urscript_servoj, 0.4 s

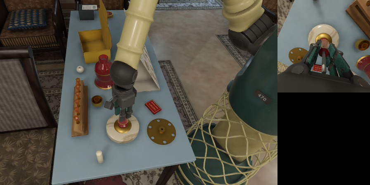R joints 143 20 8 119 -42 -32 31, 642 -272 125, 0 0 -100, 2 -100 0, 25. Torso joints 583. Base. Camera 850 91 747, -40 -52 -76, -84 53 7
servoj([2.5034, 0.3520, 0.1398, 2.0705, -0.7404, -0.5665, 0.5394])
rq_move(198)
set_torso([0.583])
set_base([0.000, 0.000, 0.0000])

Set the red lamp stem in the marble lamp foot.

servoj([2.5015, 0.3500, 0.1400, 2.0719, -0.7402, -0.5631, 0.5411])
rq_move(126)
set_base([0.000, 0.000, -0.0001])
